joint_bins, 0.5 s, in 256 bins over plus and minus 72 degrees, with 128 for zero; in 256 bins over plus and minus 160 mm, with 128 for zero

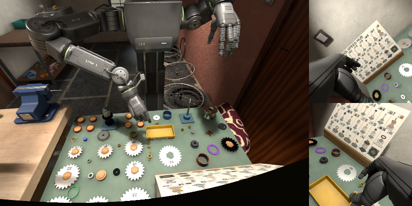R joints 94 45 -121 120 33 -37 100, 469 -68 954, -8 34 -94, 97 24 0, 22, tips 12 16 104, 13 63 106, 5 37 62, -8 34 55, -18 33 50. L joints 150 50 -124 127 93 -69 72, 444 167 1235, 0 0 -100, -100 0 0, 81, tips 13 10 103, 18 -89 104, 3 -90 105, -11 -90 102, -24 -88 86. Torso joints 791. Base. Camera 886 -87 1404, -74 9 -66, 12 99 0

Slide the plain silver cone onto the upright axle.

120 145 129 113 121 132 135 64 128 129 128 128 128 128 128 128 128 128 128 128 128 128 128 128 128 128 128 128 128 128 255 128 128 128 128 128 128 128 128 128 128 128 128 128 128 128 129 128 128 128
